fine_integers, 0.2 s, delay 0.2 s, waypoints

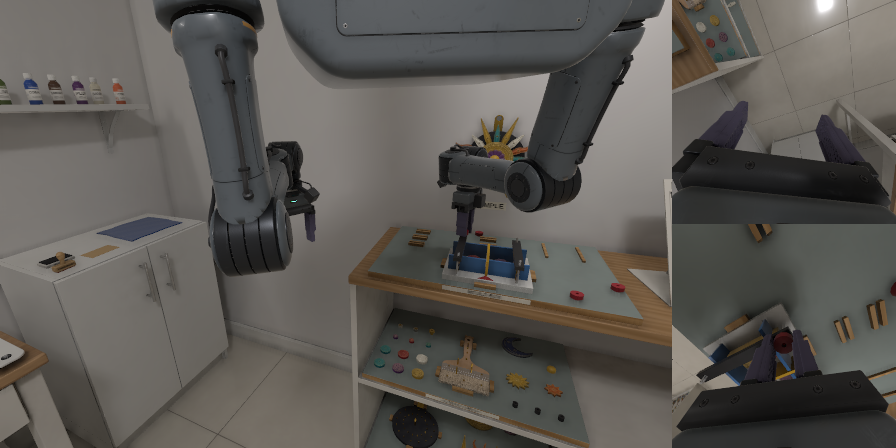R 469 -298 103, 0 0 -100, 66 -75 0, 26. L 359 200 148, 0 0 -100, -50 87 0, 94. Base. Camera -407 141 456, 94 -6 -33, -8 -100 -4
46869,-29815,10267,-29364,-11156,2,2573,35923,20045,14828,8088,-30322,0,9400,0,0,0

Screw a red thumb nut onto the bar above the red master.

46871,-29812,10181,-31244,-3221,8,3473,35927,20028,14813,8030,-30327,-1,9400,0,1,2
